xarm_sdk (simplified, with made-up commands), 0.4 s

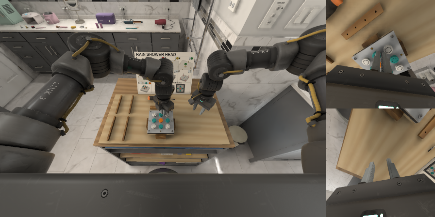R 479 -199 134, 0 0 -100, 71 70 0, 35. L 483 -1 103, 0 0 -100, -71 -70 0, 5. Base. Head 0 54. Camera 125 1 647, 58 0 -81, 0 -100 0
right.set_servo_cartesian([479.5, -198.9, 133.7, -179.8, -0.1, 134.5])
right.set_gripper_position(268)
left.set_servo_cartesian([482.7, -1.3, 103.3, 179.9, 0.2, -45.4])
left.set_gripper_position(39)
base.move(0.0, 0.0, 0.0)
head.move(0.1, 54.4)

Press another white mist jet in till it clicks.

right.set_servo_cartesian([478.0, -199.7, 134.1, -179.9, -0.2, 134.6])
left.set_servo_cartesian([481.8, -26.2, 99.1, 180.0, 0.1, -45.5])
left.set_gripper_position(58)
base.move(-0.1, 0.0, 0.0)
